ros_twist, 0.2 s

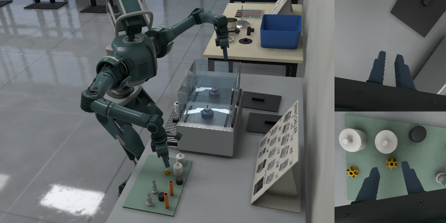R 490 -444 83, 14 9 -99, 57 -82 1, 40. L 432 328 243, 13 4 -99, 49 -87 3, 18. Base. Camera 1195 -1468 1158, -46 70 -55, 85 51 -7

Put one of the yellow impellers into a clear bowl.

right_twist: {linear: {x: -0.002, y: -0.002, z: -0.026}, angular: {x: 0.00, y: 0.00, z: 0.00}}
right_gripper: {position: 0.040}
left_twist: {linear: {x: 0.000, y: 0.000, z: 0.000}, angular: {x: 0.00, y: 0.00, z: 0.00}}
left_gripper: {position: 0.018}
cmd_vel: {linear: {x: 0.000, y: 0.000}, angular: {z: 0.00}}
